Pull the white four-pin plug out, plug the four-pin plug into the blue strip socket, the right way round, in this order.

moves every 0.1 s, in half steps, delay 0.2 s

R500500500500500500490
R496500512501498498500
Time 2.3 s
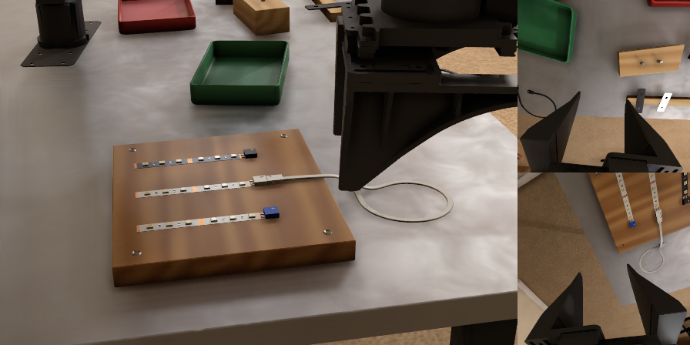C527 R512559363497600501501499600074 L513560510498600499501501600075

R490502533500496496489
R482506554499496493500
R477508569499494493490
R476510575500492491500
R473512576500490491490
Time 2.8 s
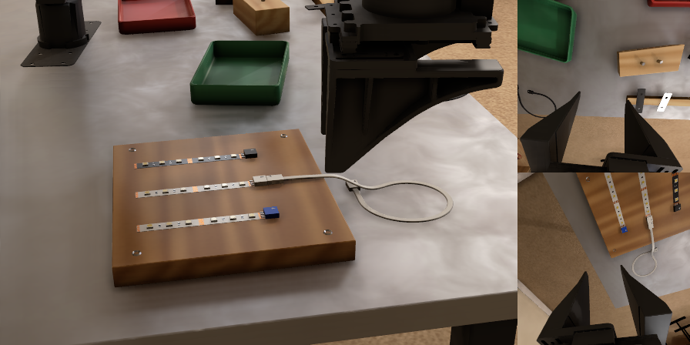C527 R509560374501600501497499600044 L513560510498600499501501600075

R472518573500490491500
R475522568500490491490
R480524557498490490500
R485522544498492490500
R488522532498494495500
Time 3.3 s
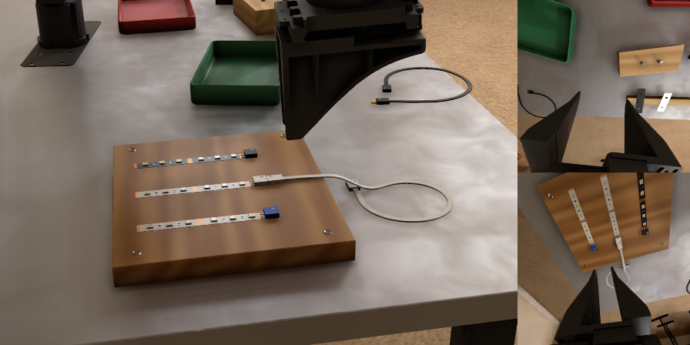C527 R504565390507600501489500599024 L513560510498600499501501600075

R491524522
R494518513
R497510505499500502500
hold
hold
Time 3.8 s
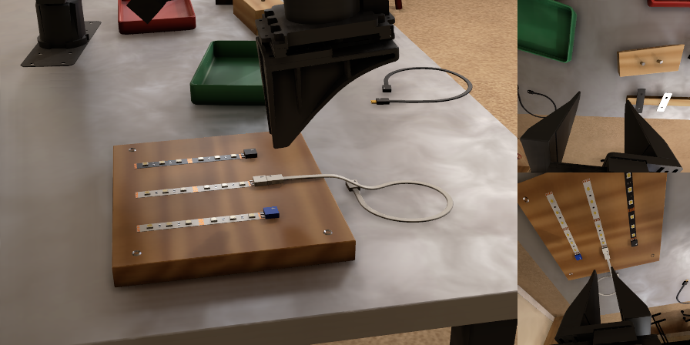C527 R502569395509600501486500599024 L513560511498600499501501600075

hold
R500502500
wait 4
R501510503
R500518504498496499500
R499526506
R496532507499494502500
R496534507499494502500
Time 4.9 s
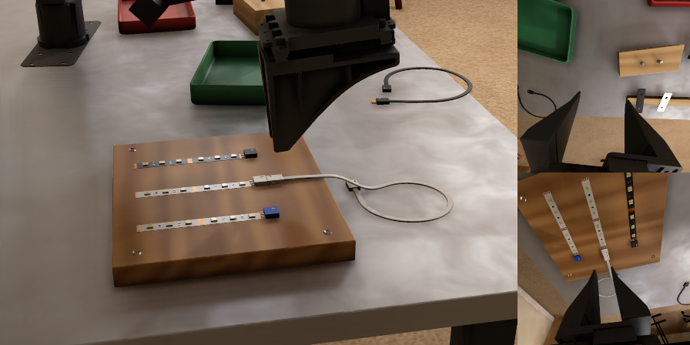C527 R502571396509600501485501599024 L513560510498600499501501600075

R497534505
R498528504498496499500
R499524502
hold
hold
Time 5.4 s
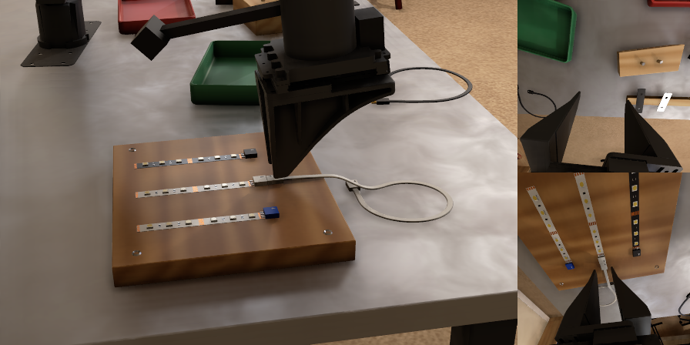C527 R502578397509600501481501598024 L513560510498600499501501600075

R498506499
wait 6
R498506499
hold
R498508499
hold
hold
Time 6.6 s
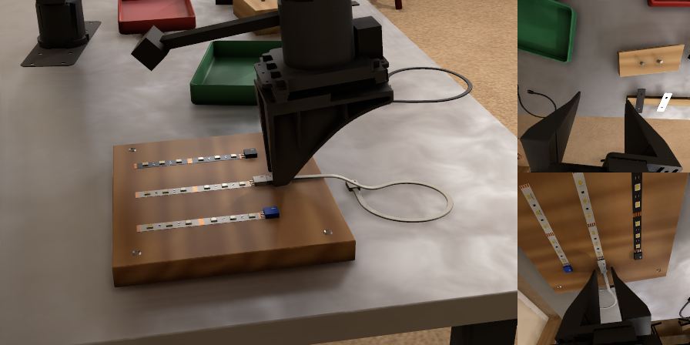C527 R502579397509600501481501598024 L513560510498600499501501600075

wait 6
R498506499499500502476
hold
R497504501497498501500
hold
hold
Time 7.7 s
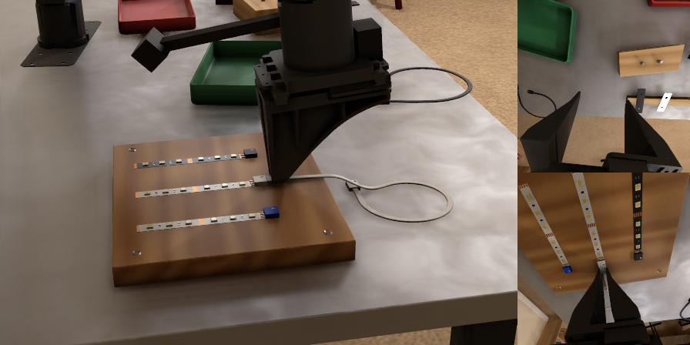C527 R502579397510600501482501598009 L513560510498600499501501600075

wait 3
R518500504502500492500
R540494509506502483500
R554490518508502475500
R568488520509502469500
R576486522511502465500
R581484525512502463500
R581482525512502463500
R573482525
R539488511
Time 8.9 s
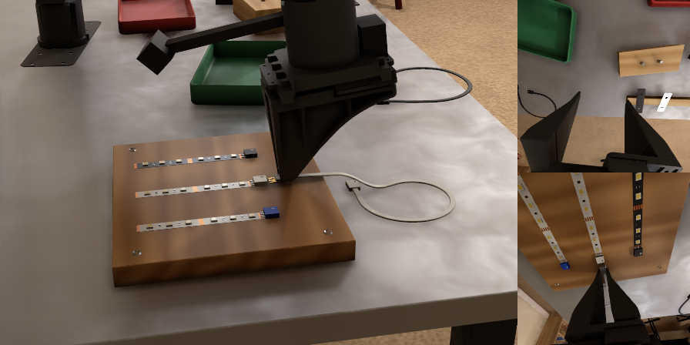C527 R508579399519598503482500598009 L513560511498600499501501600075

hold
hold
hold
R504492491501500498500
R500492482501500503500
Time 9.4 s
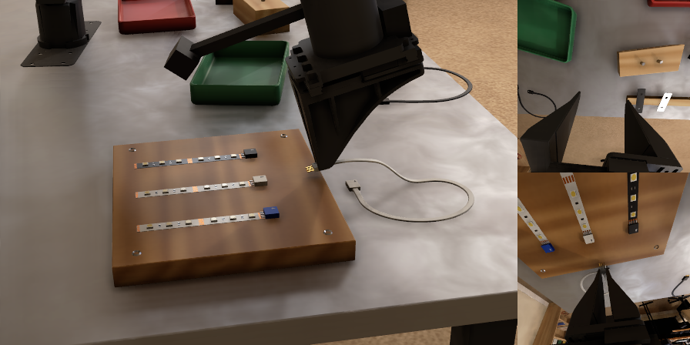C527 R512578400525597506482499598009 L513560510498600499501501600075

R495496470499500506500
R492498462498498508500
R489498459498498508500
R485498459497500510500
R479504461496500513500
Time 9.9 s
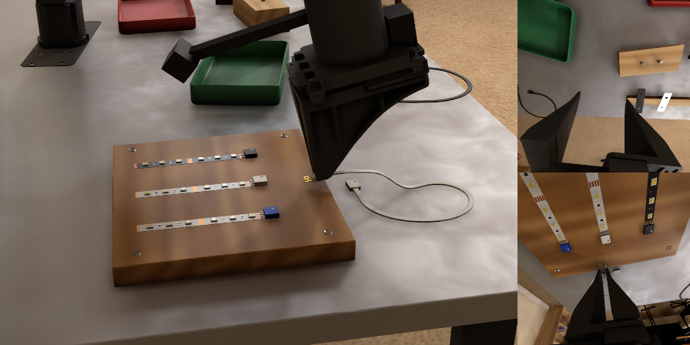C527 R511578393519598505482499598009 L513560511498600499501501600075

R480508463496500513500
R481510471498500513500
R484510479499500511500
R489506486
R497502492500498500500
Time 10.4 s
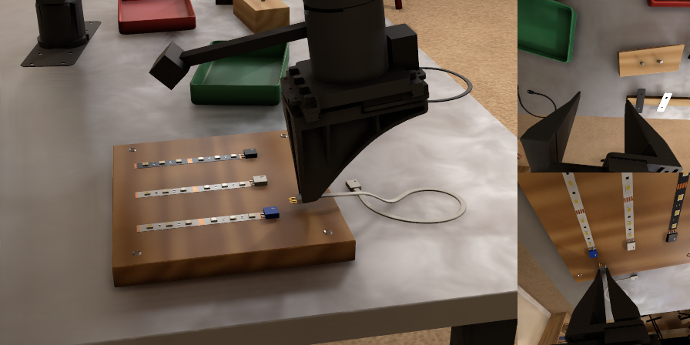C527 R507579385511599502482500598009 L513560511498600499501501600075

hold
hold
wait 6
R496498498502498501500
R495498497502496501500
R495500497
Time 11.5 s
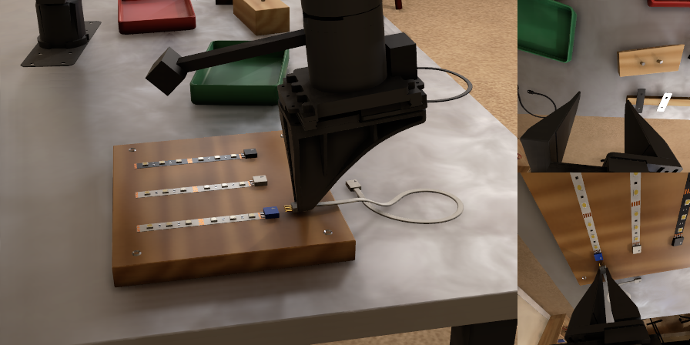C527 R507579384511599502481500598009 L513560511498600499501501600075

R495500497499498502500
R496500498
hold
hold
hold
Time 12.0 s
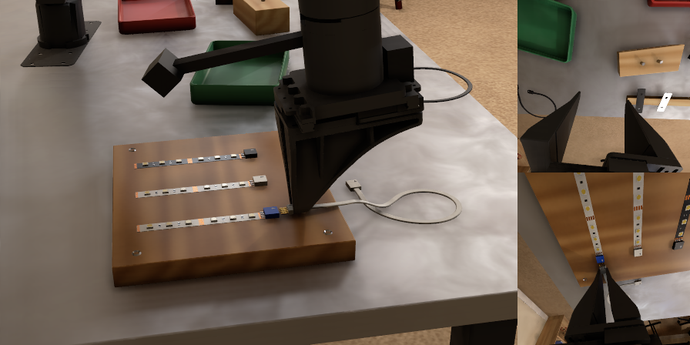C527 R506579384510600502480500598009 L513560510498600499501501600075

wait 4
R493504496499500502500
R485506495499498506500
R470506494496500512500
R452504489495500515500
R431504481494502521500
R405504475491502531500
R379502469487502545500
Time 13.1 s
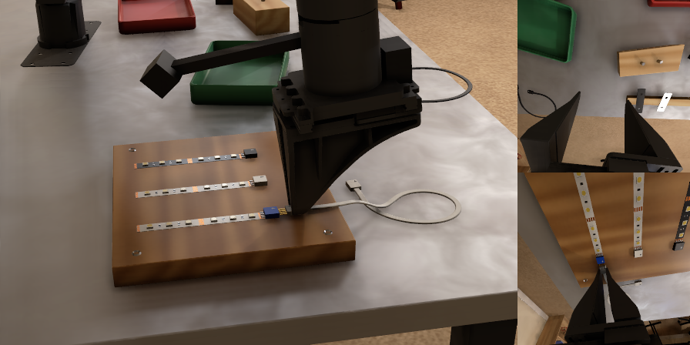C527 R504579384510600502479500598009 L513560510498600499501501600075

R353500463485502557500
R334496457481502569500
R317492454480500577500
R313490454480500581500
R315488455
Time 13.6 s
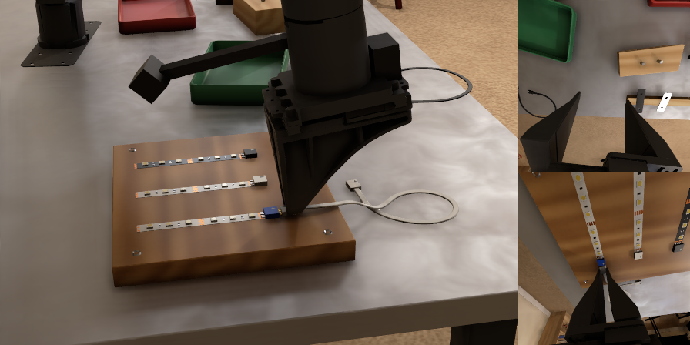C527 R503579383511599502480500598009 L513560511498600499501501600075

R315488455
R313488454480500581500
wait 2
R347494462482502567500
R381500470485502553500
R418502481489500539500
R454502488493500523500
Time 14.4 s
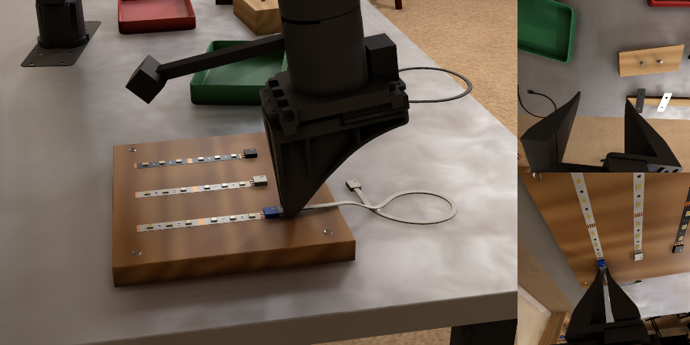C527 R503579383512599502481501598009 L513560510498600499501501600075

R487502496496500512500
R512500504500500500500
R517498506500500496500
R519498507501500494500
R521498504501500494500
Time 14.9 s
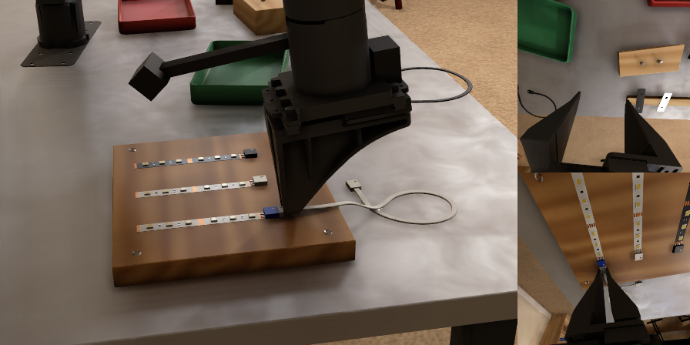C527 R504579383512599501482501598009 L513560510498600499501501600075

R520498505
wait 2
R508500502500500496500
R500500500500500500519
R498500499
R497500501
hold
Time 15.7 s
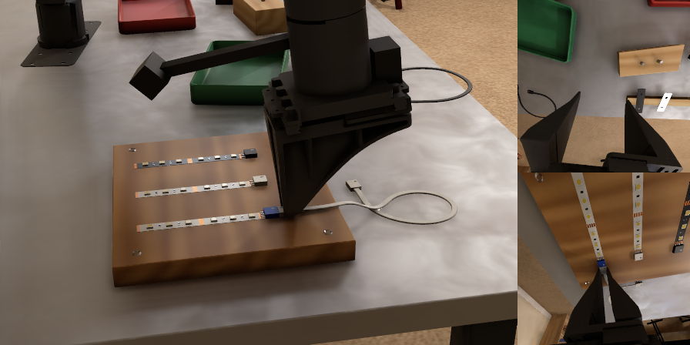C527 R504579383511599501482501598028 L513560510498600499501501600075

R499500497498500499504
R501494498
R500484500500500500513
R500470500
R503454504501500498515
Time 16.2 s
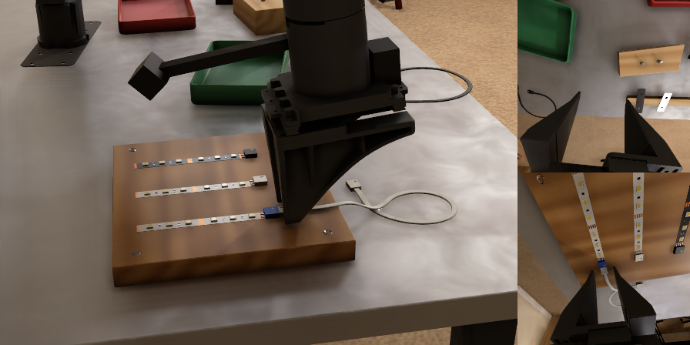C527 R503579383510599501482501598045 L513560511498600499501501600075

R506442505
R507434504499500497515
R508434502
R508438502
R508448502
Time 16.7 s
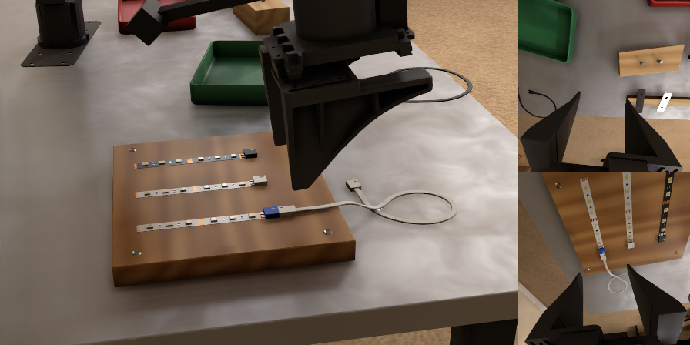C527 R505565383511599500482501598075 L513560510498600499501501600075

R504462504
R501480503
R501494498500500500500
hold
hold
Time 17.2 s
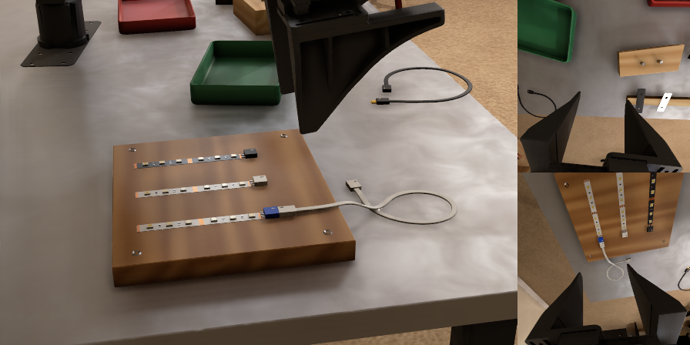C527 R505558383512599501482501598075 L513560510498600499501501600075

hold
hold
hold
hold
hold
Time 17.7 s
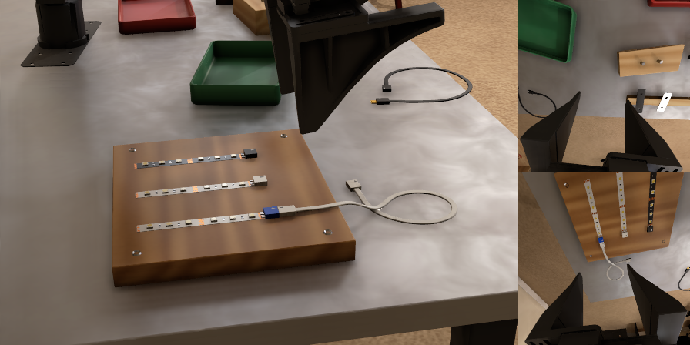C527 R505558383512599501482501598075 L513560510498600499501501600075

hold
hold
hold
hold
hold
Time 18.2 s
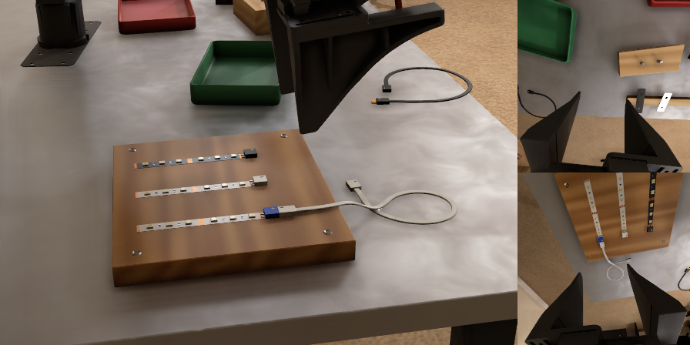C527 R505558383512599501482501598075 L513560510498600499501501600075

done
